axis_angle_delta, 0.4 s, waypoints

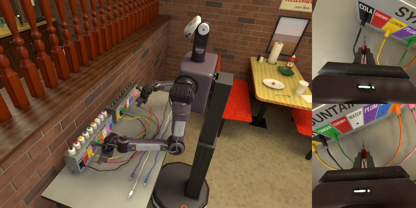R 494 -208 871, 40 -12 -91, -28 -96 0, 13. L 483 405 867, 39 15 -91, 35 -94 0, 13. Base. Camera -48 1010 1878, 24 -76 -60, -94 -34 5

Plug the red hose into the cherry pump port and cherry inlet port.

right position: 3.5 2.6 -2.8; rotation: 0.01 0.00 1.00 17.0; gripper: 0.0
left position: 3.1 -0.3 -2.6; rotation: -0.02 -0.01 -1.00 18.5; gripper: 0.0
